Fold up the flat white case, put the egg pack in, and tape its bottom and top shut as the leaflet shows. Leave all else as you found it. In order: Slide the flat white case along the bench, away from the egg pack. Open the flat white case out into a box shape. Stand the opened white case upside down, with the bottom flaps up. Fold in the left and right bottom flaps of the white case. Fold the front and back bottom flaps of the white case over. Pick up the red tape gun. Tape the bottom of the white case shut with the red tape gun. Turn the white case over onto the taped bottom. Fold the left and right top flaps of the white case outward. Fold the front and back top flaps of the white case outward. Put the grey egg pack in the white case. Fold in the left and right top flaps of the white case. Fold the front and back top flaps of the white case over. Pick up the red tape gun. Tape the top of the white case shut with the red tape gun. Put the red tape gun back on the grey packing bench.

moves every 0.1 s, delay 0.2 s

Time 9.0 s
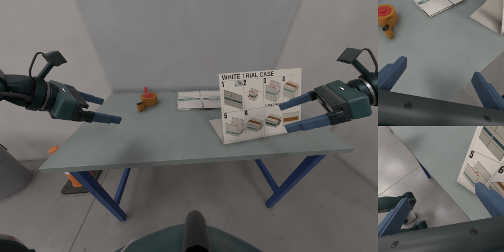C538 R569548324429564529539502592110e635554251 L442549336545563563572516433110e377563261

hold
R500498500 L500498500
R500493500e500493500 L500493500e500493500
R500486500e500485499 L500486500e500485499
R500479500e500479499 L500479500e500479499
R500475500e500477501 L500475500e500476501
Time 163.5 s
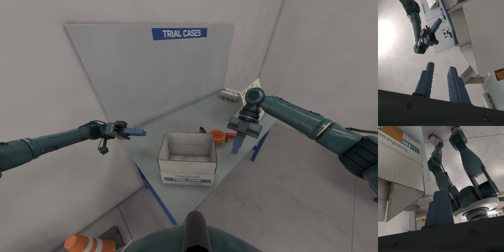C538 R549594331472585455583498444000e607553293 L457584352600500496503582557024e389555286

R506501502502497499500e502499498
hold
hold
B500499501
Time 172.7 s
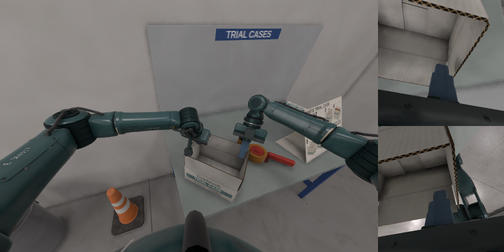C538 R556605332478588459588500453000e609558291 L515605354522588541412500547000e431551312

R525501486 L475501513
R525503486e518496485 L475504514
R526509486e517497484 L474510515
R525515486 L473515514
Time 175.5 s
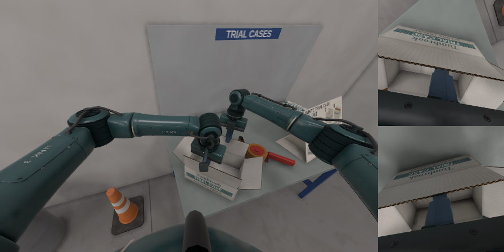C538 R551607362493599487588500453000e589553304 L520606324507599513412500547000e441549313

R511513516 L492514482
R509513512 L494513487
R506509507 L497509493
hold
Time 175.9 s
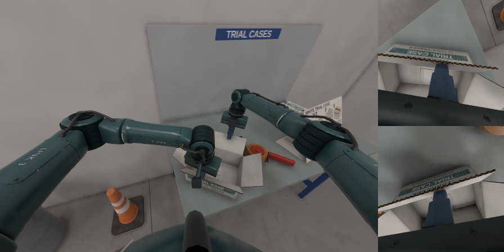C538 R555611370493599487588500453000e581553306 L516611316507599513412500547000e437552313

hold
hold
R502500500e502497500 L500500500
R502494500e501489500 L500493500e500493500
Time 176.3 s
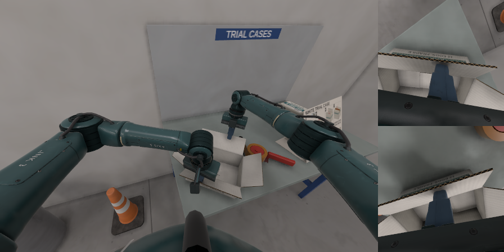C538 R556612371493599488588500453000e581553306 L515612315507599513412500547000e437552313

R502485500e501481500 L500484500e500484500
R501478500e501477500 L500478500e500478500
R501477500e501477500 L500477500e500477500
R500478500e500477500 L500478501e500477500
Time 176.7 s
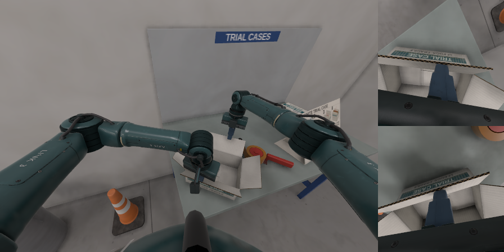C538 R556612371494599488588500452000e581553306 L515612315507599512412500547000e437553313

R500483500e499481500 L500482501e500481500
R500491500 L500491500
hold
hold
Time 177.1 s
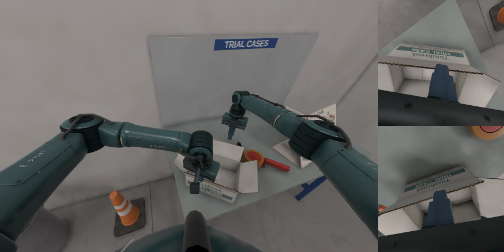C538 R556613372494599488588500452000e581553306 L515613315507599512412500547000e437553313

hold
hold
R512495497500507497540 L497489501499497498540
R524490494500513495540 L493481502497493496540
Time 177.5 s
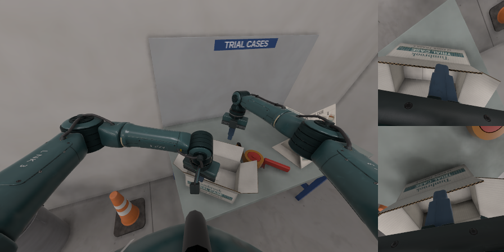C538 R556612371494599488588500452000e581553306 L515613315507599512412500547000e437553312

R530487492500516494540 L490485501496489495540
R530488491500516493540 L488493501495486494540
R531492489500516493540 L486498502495485493540
R532498486500516494540 L486498502495485493537
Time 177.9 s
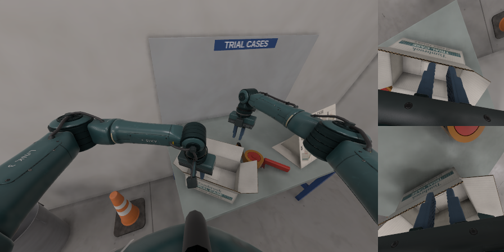C538 R568608368500599489575493434029e591551303 L511607315513599508406509533029e429552311

R535503483500516494540 L487498502495484493500
R537507480500516493540e529498483 L487498502495484493500
R537509478499516493540 L485498502494484493500
R537509478499516493535 L485498502494484493500
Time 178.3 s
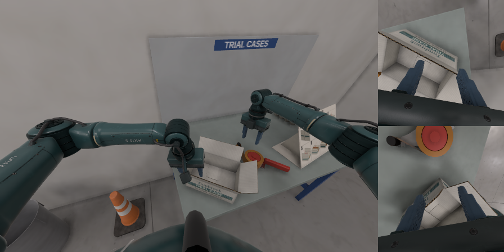C538 R583609361507599489556487418065e603551296 L505606316522597505403521509065e419555307

R536509478500516493500 L486498503495484494500
R536509478500516494500 L486497503495484494500
R537509477500516494500 L486497502494484494500
R536509475500516493500 L486497502494485495500
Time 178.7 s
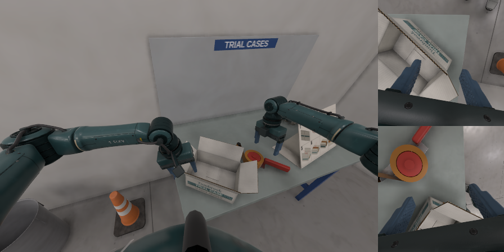C538 R599613351513598486533483407100e614551288 L499605317530595504406531484066e409556302

R536509472500516493500 L485498503494484495500
R536509471500516493500 L485498504495483494500
R534508471500516494500 L485497503495484495500
R533508470500515494500 L485497503494484495500
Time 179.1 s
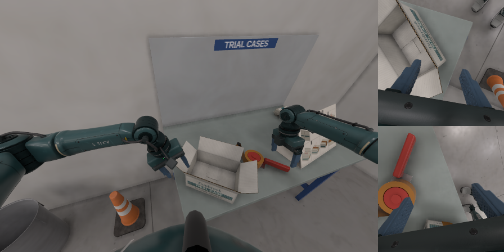C538 R614617340519597483507481402100e623552278 L493603319538593504416536459066e400557296

R535508469500516493500 L485497504494484495500
R535509468499516493500e513495478 L485498503495484495500
R535509468499516494500 L485498503495484496500
R535508468500516494500 L485498504495484496500
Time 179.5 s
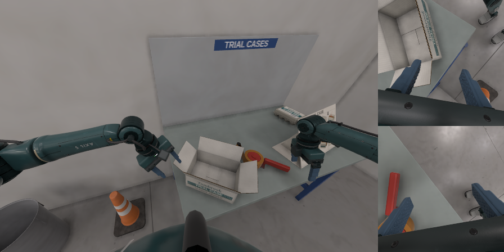C538 R629621326523595477482481403100e630551267 L486602320544590506432537437066e393558289

R535508467500516493500 L485498504495484496500
R536506467500515493500 L484497504495483496500
R537504466500515494500 L483497504495483495500
R537502465500515494500 L483497504495484495500
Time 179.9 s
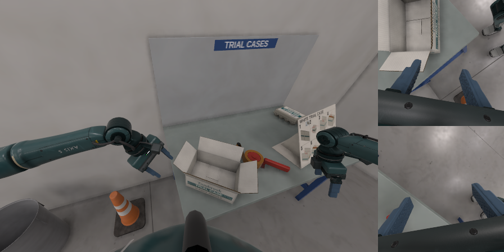C538 R645624312526592472458484411100e634550257 L480601322547588511452535420066e387557282

R538502464500514494500 L483497504495484496500
R538501464500514494500 L484497504495484496500
R539501463500515494500 L483498504495483496500
R538501464500514494500 L483498504495483497500
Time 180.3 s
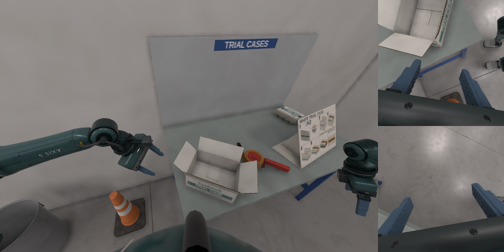C538 R661625297527590466438489422100e637548247 L472600323550585516476531408066e381555275

R539501464500514494500 L482497504495483497500
R538501464500514494500 L481497504495483496500
R538501464500514494500 L481497505495483496500
R535501466500513494500 L481497505496483496500
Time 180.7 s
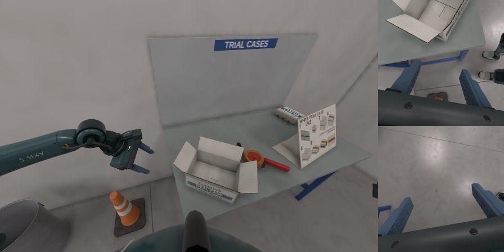C538 R678626281526588460422495438100e638546240 L464599325550584522502525403066e377552268

R522501479500508496500 L481497505496483497500
L481498504496484497500
L481498505496484497500
L480498505497483497500
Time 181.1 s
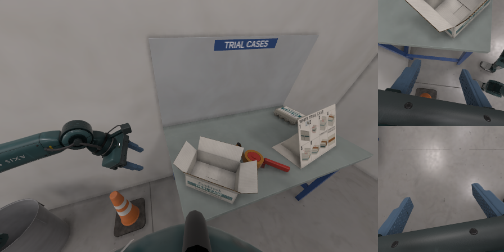C538 R688627272526587457415499448100e638546239 L456598327547583529527518405066e374549261

L479497505497483497500
L478496505497483497500
L477497505497482497500
L477497505497482497500
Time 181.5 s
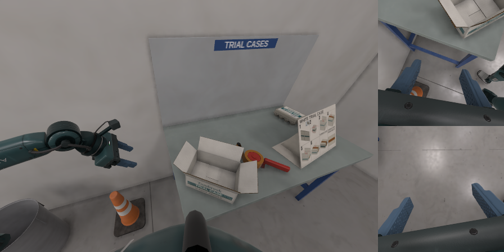C538 R688627272526586457415500448100e638545239 L447596329543582537551511415066e372546255

L477497505497483497500
L477497505498483497500
L476497505499483497500
L475497505499483498500
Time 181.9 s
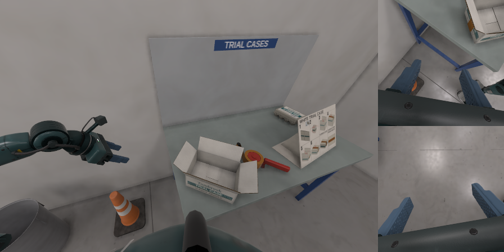C538 R688627272526586457415500448100e638545239 L437595331536582544572505431066e370543249

L474496506499483498500
L475496506499484498500
L484498503499490498500
L494500501
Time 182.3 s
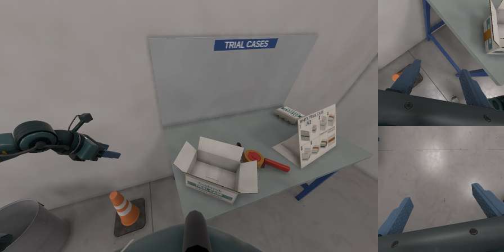C538 R688627272526586457415500448100e638545239 L426593334527582551587501451066e370540244

hold
hold
hold
B499499503
B498498510
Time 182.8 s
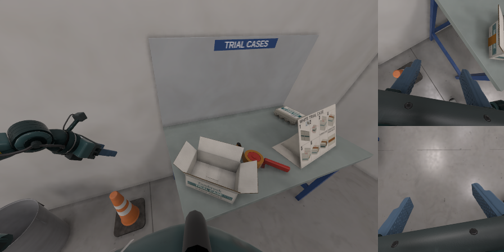C538 R688627272526586457415500448100e638545239 L425593334527582551589500454066e370540243

B497496518
B496495524
B494493531
B493492538
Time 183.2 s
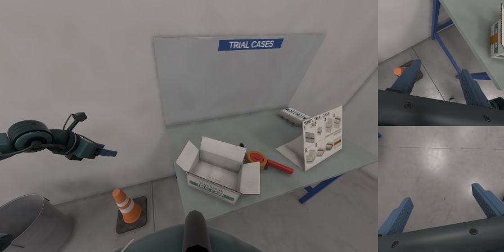C538 R688627272526586457415500448100e638545239 L425593334527582551589500454066e370540243

B492490544
B491489549
B490488556
B489487562
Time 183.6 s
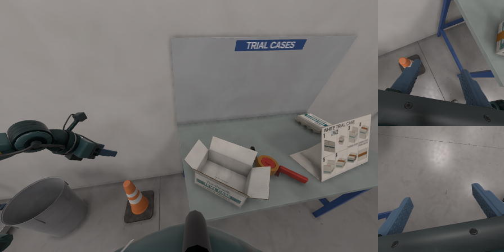C538 R688626272526586457415499448100e639545239 L425593334527582551589500454066e370540243

B488485566
B487484569
B487484573
B487483577
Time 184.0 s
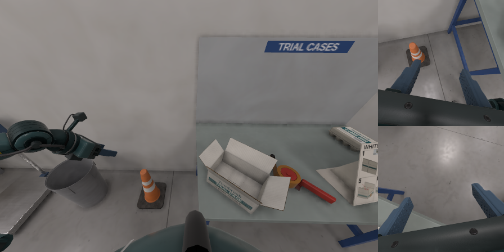C538 R688626272526586457415499448100e639545239 L425593334527582551589500454066e370540243

B486482579
B486481582
B486481583
B486481583
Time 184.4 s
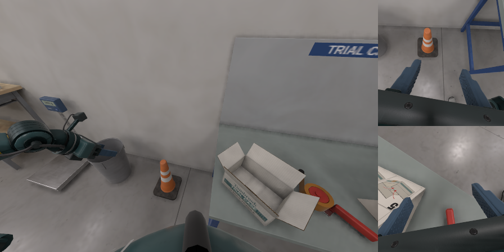C538 R688626272526586457415499448100e639546239 L425593334527582551589500454066e370540243

R500500500 B485481584
B485481585
B486482583
B486482581
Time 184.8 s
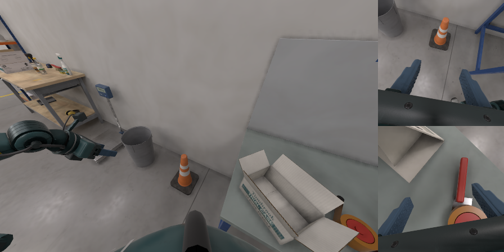C538 R688626272526586457415499448100e639545239 L425593334527582551589500454066e370540243

B486483578
B487483576
B487484572
B487484570
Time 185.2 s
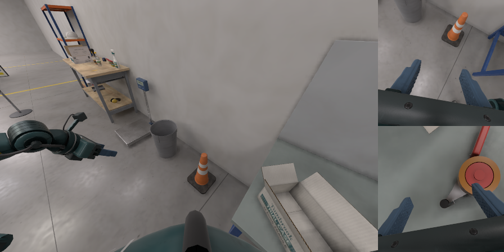C538 R688626272526586457415499448100e639545239 L425593334527582551589500454066e370540244

B489486564
B490487561
B490488554
B491489549
